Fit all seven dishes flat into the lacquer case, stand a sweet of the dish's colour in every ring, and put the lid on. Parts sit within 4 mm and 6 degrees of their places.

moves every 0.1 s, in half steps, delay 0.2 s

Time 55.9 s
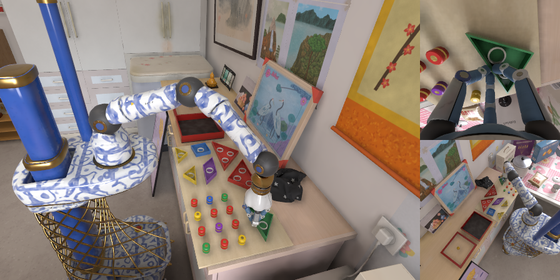C534 R545671383500600500578500438002t500493647i510506647m493505646e487575430

R500490500i473484479
R500476500
R498452502t500519487m525486480
R497434507
R493440521502504500500e483464523
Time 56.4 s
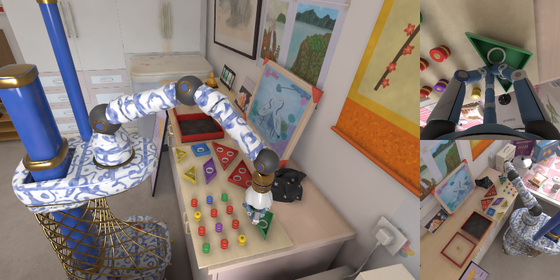C534 R545665383500600500578500438000t500494645i508505646m494503645e486572431

R489460542502508500500e484466541
R480478576500514500500
R470492606500518500500
R465498625500522500500
R464500631500524500500
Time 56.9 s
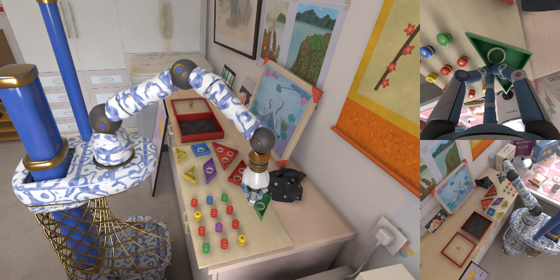C534 R541656399501600500572499431000t500494645i508505646m494503645e480561444

R463500634500524500500
R463498634500522500500e451476585
R465498633500522500500e450482583
R465500635500524502500e450486577
R465500633500524500500e446490569
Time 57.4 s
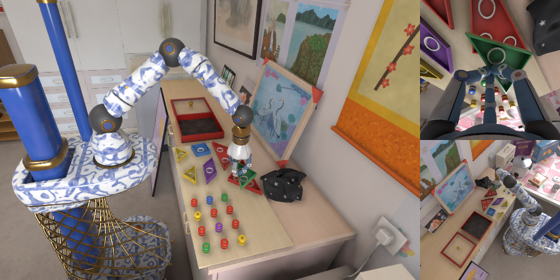C534 R531656435502600499556498417000t500494645i508505646m494503645e467552467

R462500632502522500500e444494566
R463498634502522500500
R465498635502524500500
R465500633502524500500
R463500634502524500500
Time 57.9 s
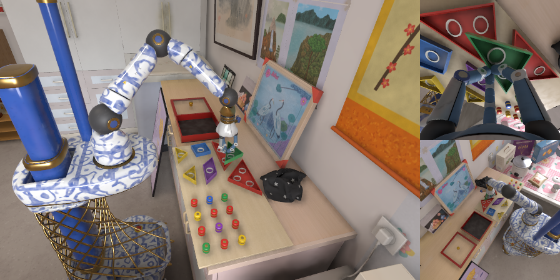C534 R522656471503600498536497407000t500494645i508505646m494503645e452550485

R465500633500522500500e449522559
R465502633500522500500e451528559
R465504633502524500500e454532552
R465506633502524498500
R467510623502522498500
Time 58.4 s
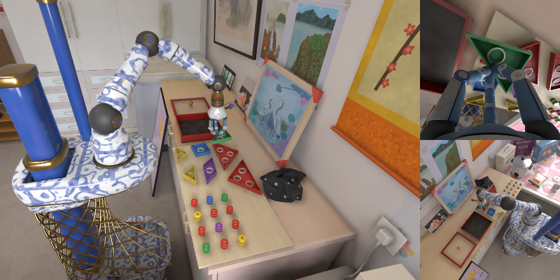C534 R512656506503600497515497401000t500494645i508505646m494503645e438556500

R472510604502518500500
R481508572502512500500
R490508540502506500500
R495506517
R499502504502502500500
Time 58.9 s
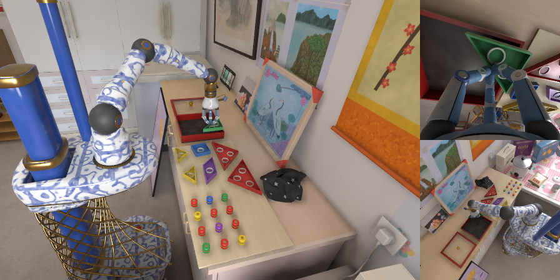C534 R506659530504600497501497400000t500494645i508505646m494503645e432565508

hold
hold
hold
hold
hold
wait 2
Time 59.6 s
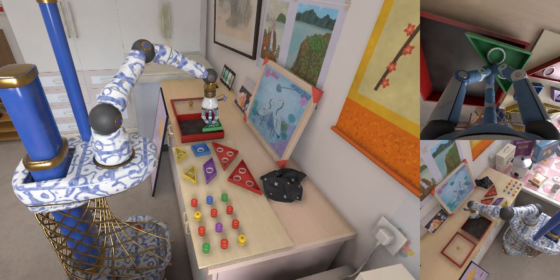C534 R506659531504600498500498400000t500494645i508505646m494503645e432565508

R500498500498498500500
R500500502496496501500
R500506502494494503500
R500514500494494503500
R500522500
R502526500
R504530497
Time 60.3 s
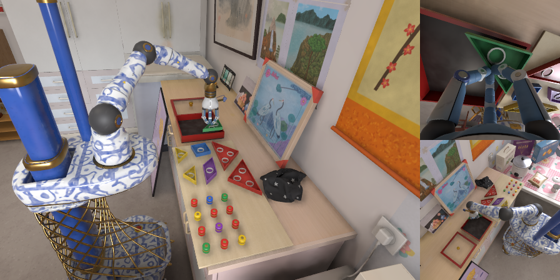C534 R506662531502600494504494400000t500494645i508505646m494503645e433568509

R504532497
R502530500
R500526500
R500518498
R500508500
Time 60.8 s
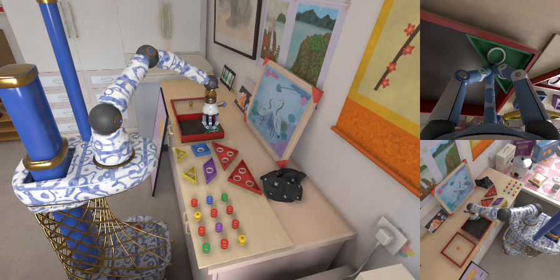C534 R506670531502600494504494400000t500494645i508505646m494503645e435572511

R500502500e495508505
Re495506505
hold
hold
hold
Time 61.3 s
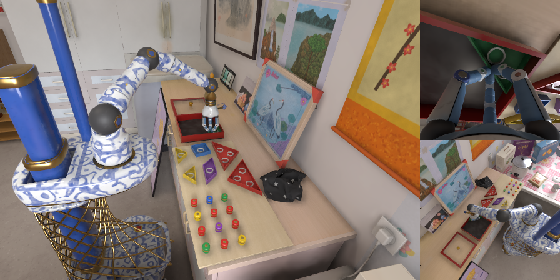C534 R506672531502600494504494400000t500494645i508505646m494503645e435573512

Rt500510494i485492491m514492491
Rt500501500i499500500m501500500
Rt500499500i501500500m499500500
Rt500499500i501501500m499501500
Rt500498499i501501499m499501499
Rt500498499i501501499m498501499
Rt500492500i506503499m494504500
Rt500491501i506503500m493505501
Rt500494501i504502500
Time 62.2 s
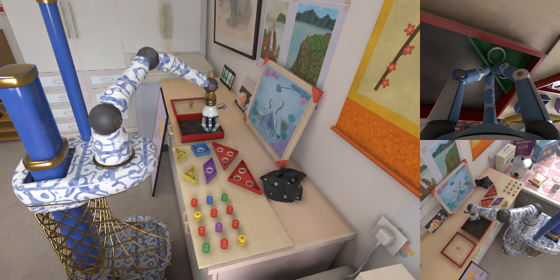C534 R506672531503600494504494400006t500490645i511507646m491504645e435573512

Ri501501501
R500494500
R500484500i501500501
R500468500i500500501
R500448500i500499500
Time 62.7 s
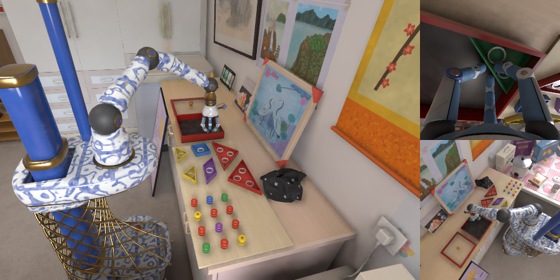C534 R506671531503600494504494400019t500483646i516509646m485509646e435572511

R502448489500502500500
R508468472500504500500
R517488443500508500500
R528496410500514500500
R534498385502518502500
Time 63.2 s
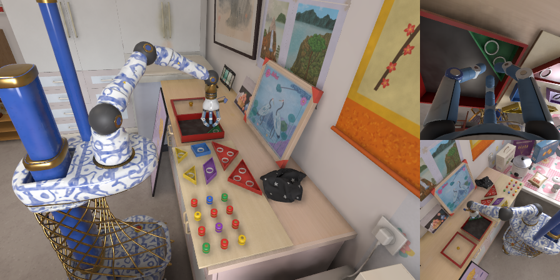C534 R508661527503600494502494400019t500483646i516508647m485509646e434565508

R539498374502520502500e538478470
R540498370502520500500e540484469
R540498368500520500500
R539500364500522500500
R541498364502522500500
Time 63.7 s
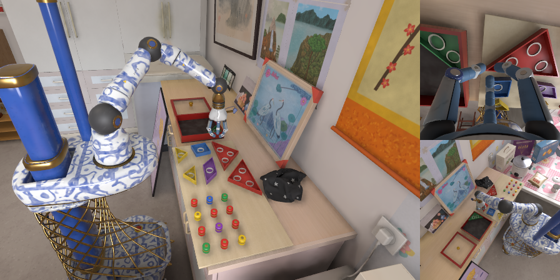C534 R517660495502600497485497401019t500483646i516508647m485509646e445560499

R541498366502520500500
R540500368500520500500e561508454
R539502366500522500500e563516451
R539504366500522500500e566518443
R537506375502520500500e563520439
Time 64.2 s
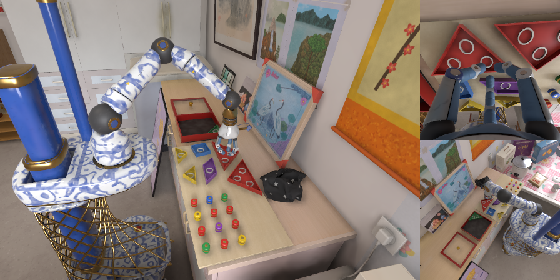C534 R528660459500600498466498406019t500483646i516508647m485509646e462560485

R535508387502518500500e558524442
R527508413500512500500
R517508443500508498500
R508506472500504498500
R502502489
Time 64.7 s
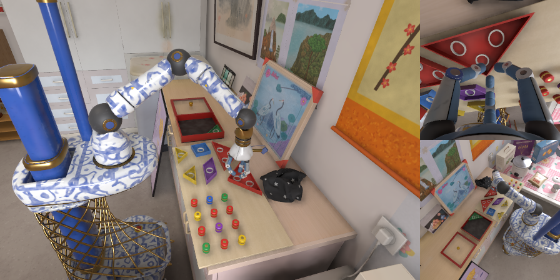C534 R536662430499600500452499413019t500483646i516508647m485509646e475565471

hold
R500500500
hold
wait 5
R500502500
R500506500
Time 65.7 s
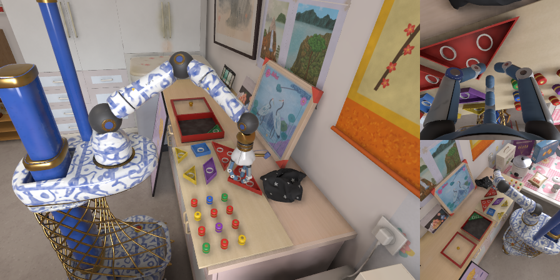C534 R537663428500600500451500413019t500483646i516508647m485509646e476566471

R500516498
R502524498
R502530500
R500528502
R498520500
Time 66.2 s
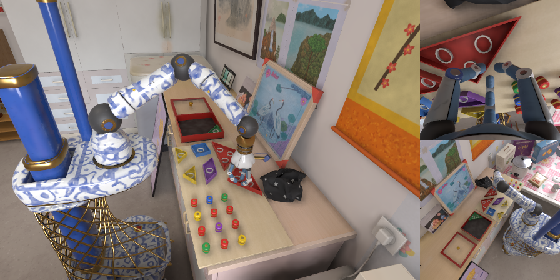C534 R537668428500600500451500413019t500483646i516508647m485509646e478568470

R498510500
R500504500
hold
hold
hold
Rt500505500i495498500m504498500
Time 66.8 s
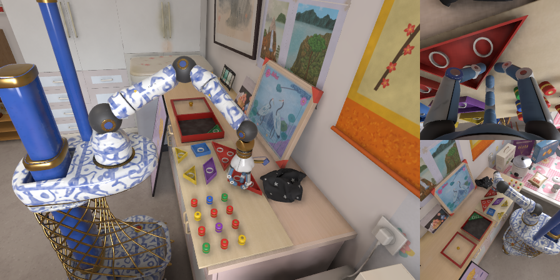C534 R537671428500600500451500413019t500483646i516508647m485509646e479570470

hold
Rt500505500i495498500m504498500
Rt500505500i495497500m504498500
Rt500505500i495497500m504498500
Rt500503500i495497500m504497500
Rt500499499i500499499m504497500
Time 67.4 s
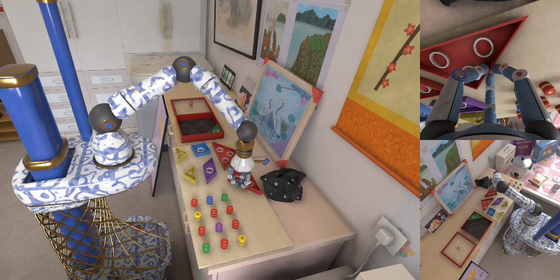C534 R537671428500600500451500413006t500489647i509506647m490506647e479569470

Rt500499499m505497500
Rt500502499i497498499m502498499
Rt500511495i487492493m511493492
Rt500519490i477487485m520488484
Rt500524486i473484478m526484478
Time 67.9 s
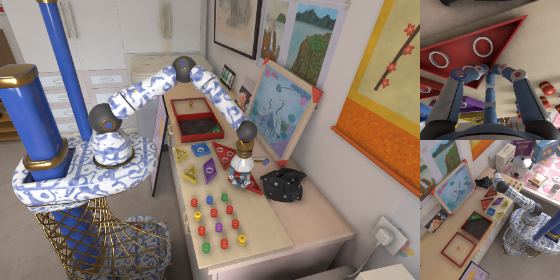C534 R537671428500600500451500413002t500489647i507504647m494504647e479569470

R500494500t500523486m525485479
R500486500i474484478
R498466500
R498440500
R495430507500494500500
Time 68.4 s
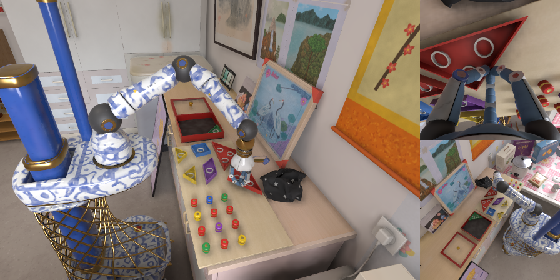C534 R537668428500600500451500413000t500491646i505504646m495504646e477568470

R491442520500484502500e473470510
R482462539500470502500e469472519
R470484564500454502500e460468527
R460496577500442500500e452464530
R457498586500436502500e450466530
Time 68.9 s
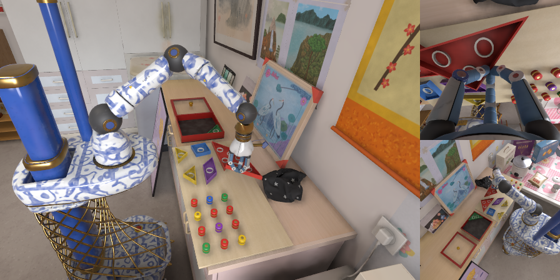C534 R533655436500600499471499404000t500491646i505504646m495504646e469558474

R456498590500432502500
R454500592500430502500
R454500590500430502500
R456498590500432502500
R454498592501432504500
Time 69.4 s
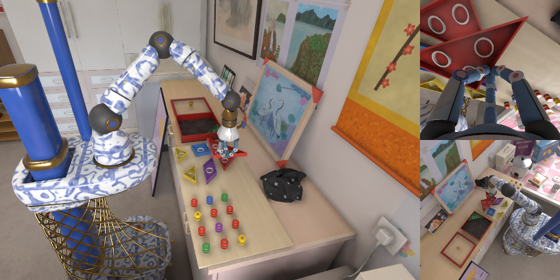C534 R521655460500600499532499405000t500491646i505504646m495504646e455549480

R454498592501432504500
R456498590500432502500
R454498592500430502500e462490516
R454500590501432504500
R454500590501432504500
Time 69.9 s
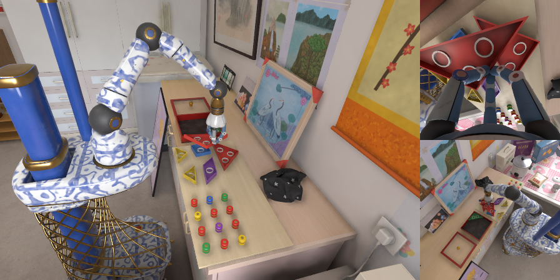C534 R509655484499600498583500444000t500491646i505504646m495504646e444544484

R456498590501432504500
R454498590503432504500
R456498590503432504500
R454498590503432504500
R454500590500432502500
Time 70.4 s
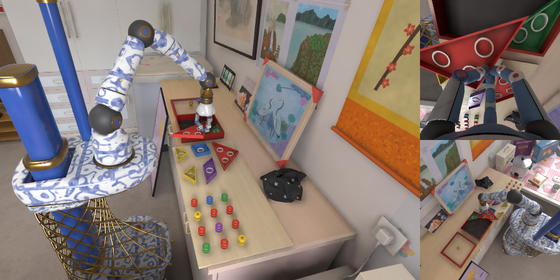C534 R497655509498600497600502505000t500491646i505504646m495504646e437544487

R456500590502432502500e486514525
R456502592503432504500
R456504590503432504500
R457506584503436504500
R461510575503442504500
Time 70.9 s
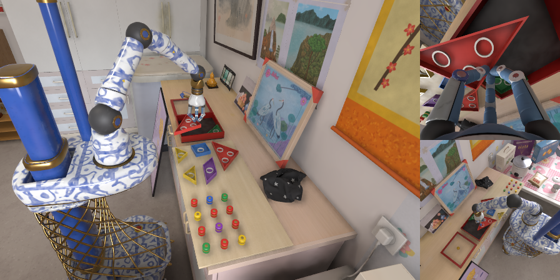C534 R485656534497600497577504564000t500491646i505504646m495504646e434547493

R471510559500456502500
R482508537500472502500
R489504518502486502500
R497502507
hold
